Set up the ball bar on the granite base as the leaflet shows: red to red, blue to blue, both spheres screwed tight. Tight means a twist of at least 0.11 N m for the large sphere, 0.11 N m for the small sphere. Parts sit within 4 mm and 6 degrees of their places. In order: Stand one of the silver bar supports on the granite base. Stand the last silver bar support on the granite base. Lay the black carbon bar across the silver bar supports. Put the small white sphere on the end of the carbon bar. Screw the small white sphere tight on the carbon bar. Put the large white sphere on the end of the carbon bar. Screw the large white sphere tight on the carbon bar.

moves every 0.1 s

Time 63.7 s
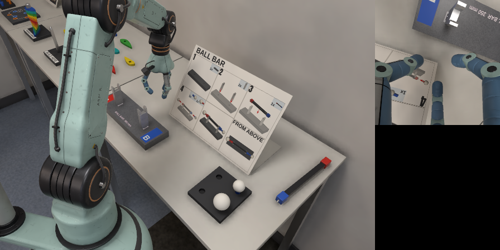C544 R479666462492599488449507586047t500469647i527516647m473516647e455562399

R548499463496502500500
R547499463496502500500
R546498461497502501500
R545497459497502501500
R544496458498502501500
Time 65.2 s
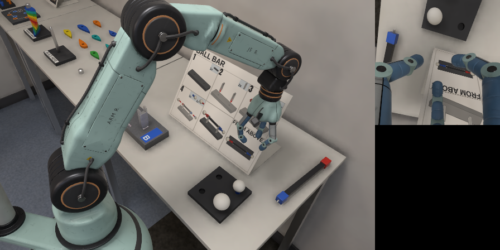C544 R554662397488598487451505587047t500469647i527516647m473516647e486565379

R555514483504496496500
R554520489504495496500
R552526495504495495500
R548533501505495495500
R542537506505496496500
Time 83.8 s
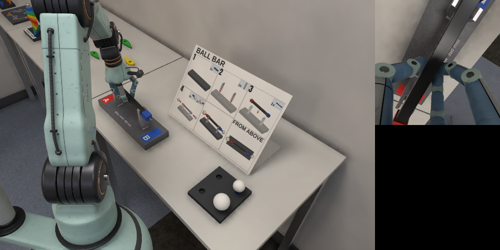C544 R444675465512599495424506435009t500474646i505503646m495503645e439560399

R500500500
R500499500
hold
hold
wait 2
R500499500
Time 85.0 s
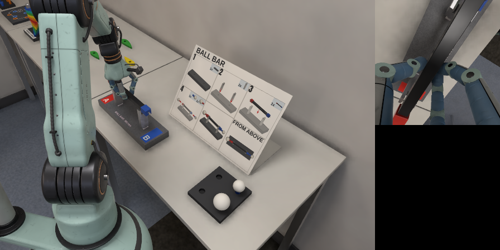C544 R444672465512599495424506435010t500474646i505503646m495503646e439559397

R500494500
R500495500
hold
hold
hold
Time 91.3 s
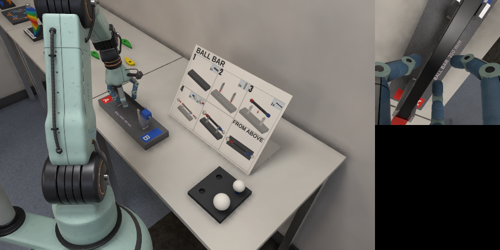C544 R444679465514599492425506435045t500468647i525515647m474515647e439562403

hold
hold
R500497500t500498500i503501500m497501500
R501492500
R505485497500502500500t500498500i502501500m498501500
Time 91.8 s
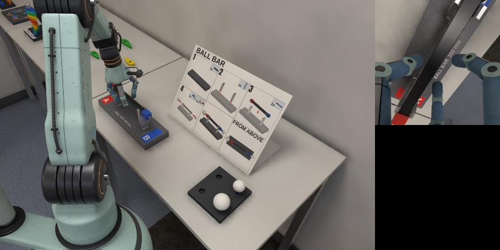C544 R445676465514599492424506435049t500468647i528516647m472516647e439561402

R510479494500505501500
R520475488500510502500
R531475482500515502500
R540480474499520502500
R546486467499524503500
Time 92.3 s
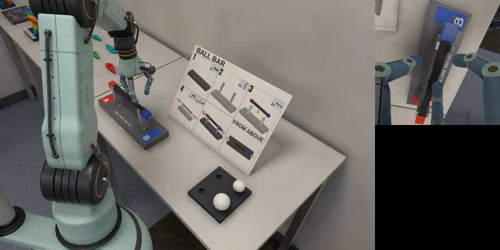C544 R457665457509599490411503454050t500467647i528516647m472516647e444555390

R547493463499525503500
R547499461499524502500
R547505459498524502500
R546509459498523501500
R546513459498523500500
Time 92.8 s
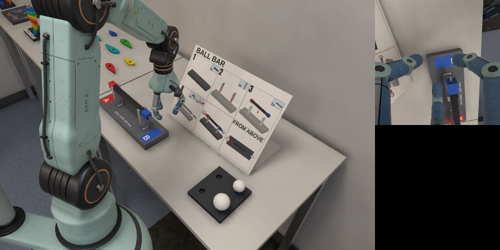C544 R485666432497599487400498503050t500467647i528516647m472516647e450552381

R545514460499522500500
R545516460499521499500
R546517460499521498500
R546515461500522498500
R546514460500522498500
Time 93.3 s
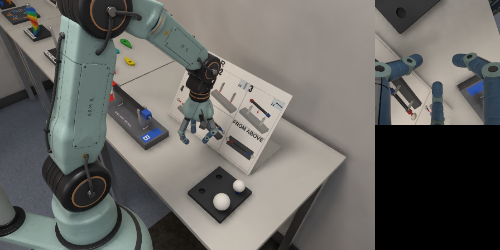C544 R510674410493599490410498543050t500467647i528516647m472516647e460553379

R545512459501523497500
R545510457502524496500
R545507456502524495500
R542506456502524495500
R536506459503523495500
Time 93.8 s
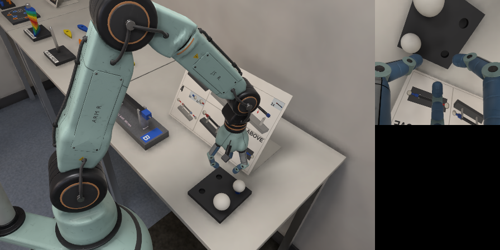C544 R533678387495600497438499579050t500467647i528516647m472516647e473556374

R528506466502519495500
R519505476501513496500
R512504485501508497500
R506502494
hold
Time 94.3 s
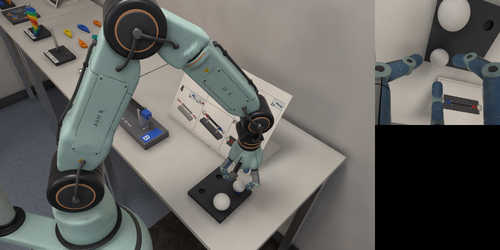C544 R540680377500600501453499588050t500467647i528516647m472516647e478557370

R500500500499500500500
hold
hold
R500502501
R500505502
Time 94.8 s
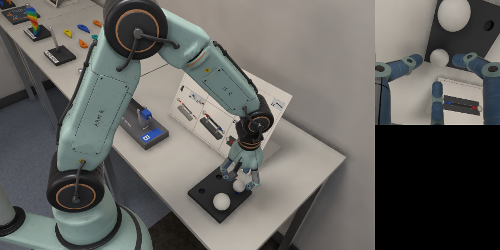C544 R540681378500600500453500588050t500467647i528516647m472516647e478557370

R500509503
R500513503
R500517503
R500519502
R500518501
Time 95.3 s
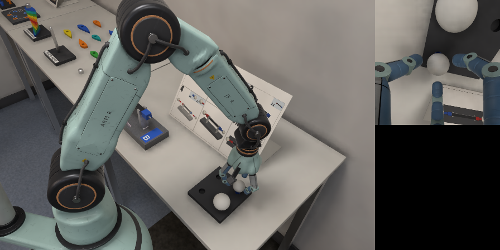C544 R541688379500600500453500588050t500467647i528516647m472516647e483560372

R499514500
R499509500
R500505500
hold
hold
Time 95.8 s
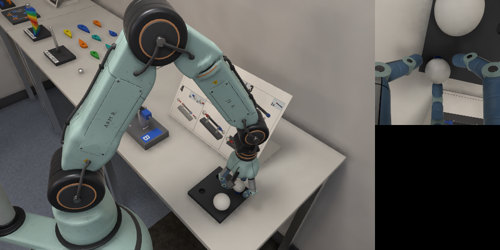C544 R540693379500600500453500588050t500467647i528516647m472516647e486562373

R500500500500499500500t500505500i495497500m505497500
hold
Rt500505500
Rt500505500i495497500m505497500
Rt500505500i495497500m505497500
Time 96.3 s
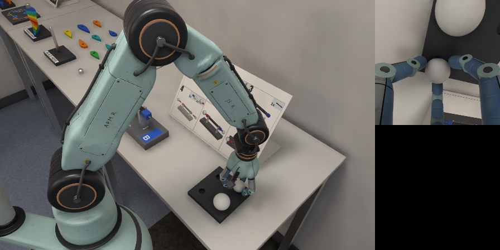C544 R540693379500600500452500588036t500474647i523513647m477513647e486562373

Rt500505500i495497500m505497500
Rt500503499i496498498m504498498
Rt500508497i490494495m511494495
R500500500t500512494i484491491m517491491
Rt500513494i483490491m517490491
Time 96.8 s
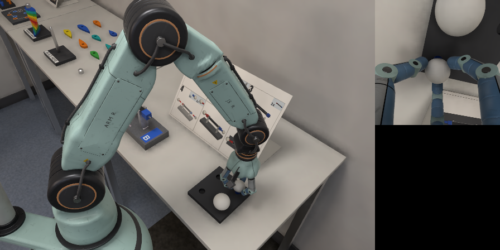C544 R540693379500600500452500588033t500476646i521512646m479512646e486562373

hold
hold
R500497500i484491493
R500493500
R499488500500501500500
R497483501501502502500
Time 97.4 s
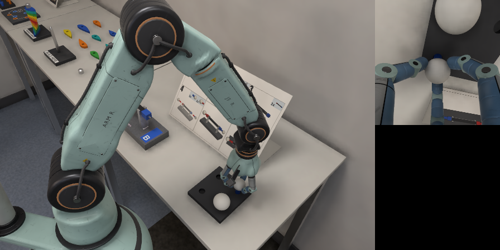C544 R540690379500600500453500588033t500476646i521512646m479512646e484561372

R491482504501505506500
R484483508501510510500
R476488514502516515500
R468493519502520521500
R463496525502524525500
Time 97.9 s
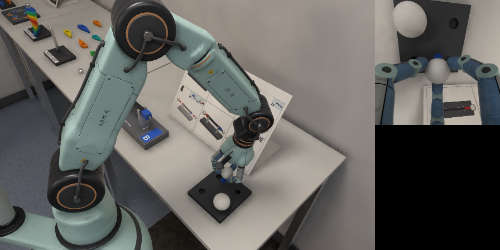C544 R529682385478597505476489596033t500476646i521512646m479512646e482560372

R462497530502526527500
R461497532502526529500
R462497533501525530500
R462498532500525530500
R463499529500524530500
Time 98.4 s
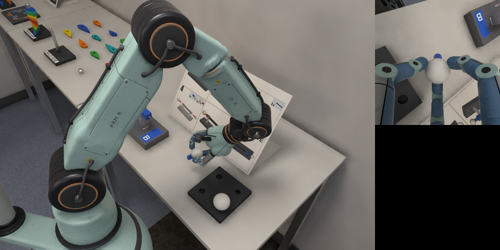C544 R507680403439575527530490595033t500476646i521512646m479512646e490566376

R465500526501522530500
R467502524501521531500
R468503522500520531500
R471503520500519531500
R474502520500520531500
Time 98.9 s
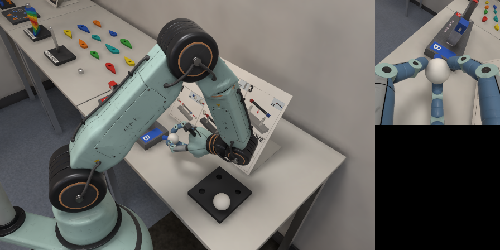C544 R489679417423534554562517577033t500476646i521512646m479512646e502578380

R478501519499519530500
R483501517499516526500
R487502515500513521500
R491502511500510515500
R494501507499506509500
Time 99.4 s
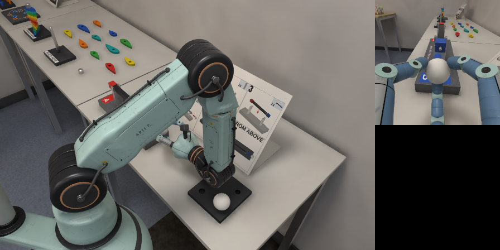C544 R481679427433502574566547558033t500476646i521512646m479512646e510591385

R496501503500503504500
Ri483492492
R500500500
hold
hold
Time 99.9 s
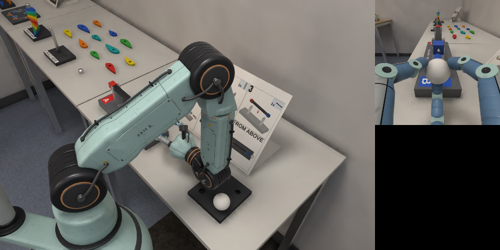C544 R480679428435500576566549557033t500476646i521512646m478512646e510592386

R499500501
R498500502
R498499503
R497499504500501501500
R497499505
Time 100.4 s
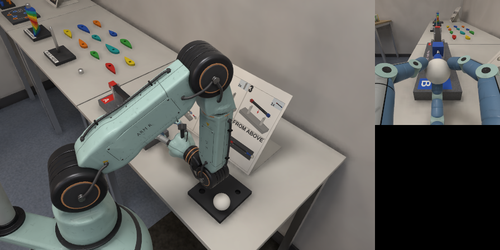C544 R479679429435500576566549556033t500476646i521512646m478512646e510592387

R497499504
R497499504
R496500505i484491492m517492492
R496500505
R496500504
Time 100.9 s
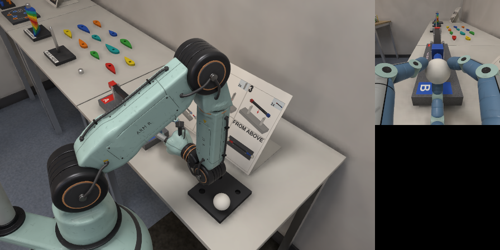C544 R477678431436500577566550556033t500476646i521512646m479512646e508592389

R496500504
R497500504
R498500503
R498500502
hold
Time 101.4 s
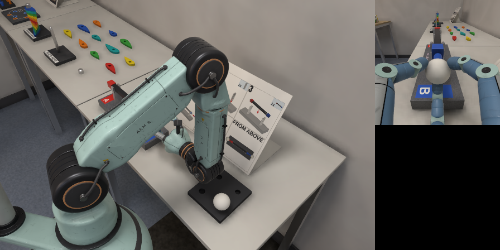C544 R476678433436499577566550556033t500476646i521512646m479512646e507592391

R499500501
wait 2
R499500501485500516500
R499500501470500533500
R499500501465500540500
R500500500465501540500
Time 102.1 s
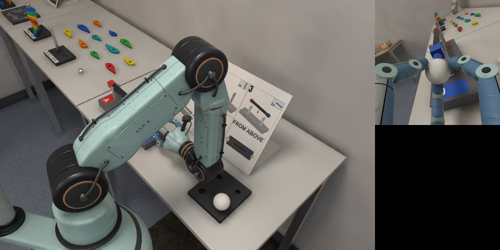C544 R475678433435500576538587532033t500477646i521512646m479513646e507592391

R500500500465501540500
R500500500465500540500
R500501501466500540500
R499501501465501541500
R499500500465500540500
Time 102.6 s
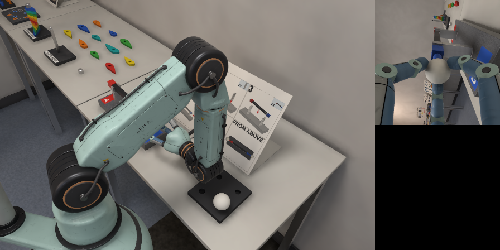C544 R475678434436499577463588470033t500476646i521512646m479513646e507592391

R500500500465500540500
R500500500465500540500
R499500500466500539500
R499500501466500539500i483492492m516490492
R500500501465500540500
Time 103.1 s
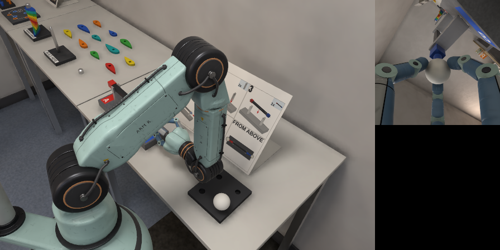C544 R475678434436500577424508436033t500476646i521512646m479513646e507592391

R500500500464500541500
R500500500466500539500
R499500501466501539500
R499500501465501541500
R500500500466500540500
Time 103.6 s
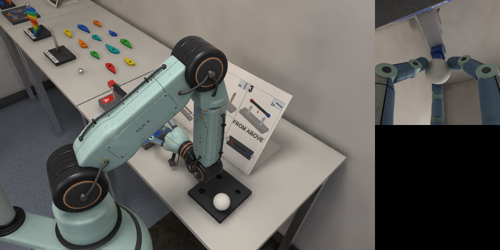C544 R475678434436500577455419463033t500476646i521512646m479512646e507592391

R500500500468500537500
R500500501480500522500
R500500501493500508500
hold
R500500500
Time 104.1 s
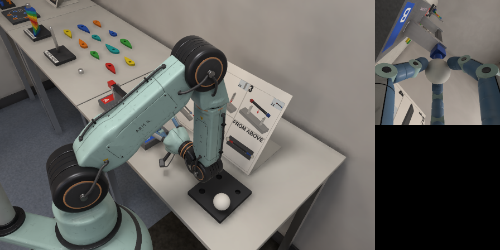C544 R475678434436500577489401491033t500476646i521512646m479512646e507592391

Rt500509497i487494495m513493495
R500500500501500499500t500503499i495498499m504497499
Rt500499500i501500500m499500500
R500500500502500498500t500497500i503501500m498502500
R500500500504500495500t500496500i504502500m497502500
R500500500516500482500
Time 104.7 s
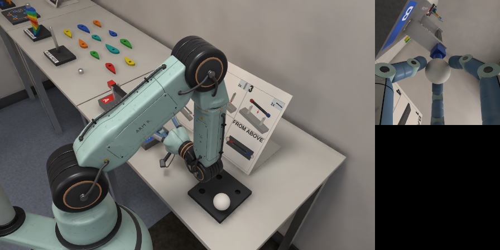C544 R475678434436500577484402487039t500473646i524514647m476514647e507592391

R500500500529500467500t500498500m498501500
R500500500534500460500t500498500
R500500500535500459500m499501500
R500500500535499459500
R500500500535499459500
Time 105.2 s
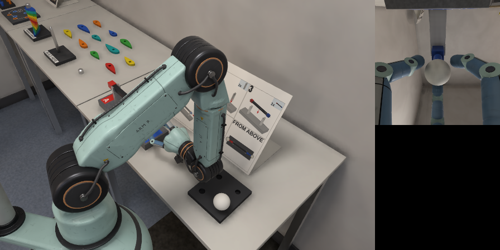C544 R475678434436500576430459441044t500470646i526515647m474515647e507592391

R500500500536500458500
R500500500536500458500
R500500500535500460500
R500500500536500459500
R500500500536500458500
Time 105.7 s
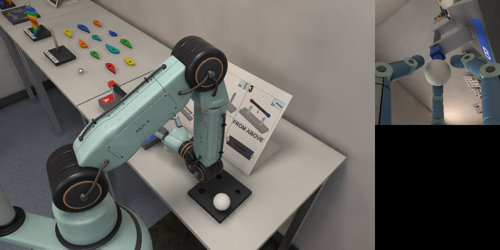C544 R475678434436500577438558448044t500470646i526515647m474516647e507592391

R500500500535500459500
R500500500536500459500
R500500499535499460500
R500500499535499458500
R500500500535500459500
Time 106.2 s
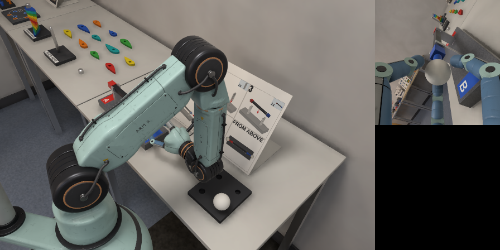C544 R475678434436500576498600498044t500470646i526515647m474516647e507591391

R500500500536500459500
R500500500535500460500
R500500500535499459500
R500500500535499459500
R501500500535500459500
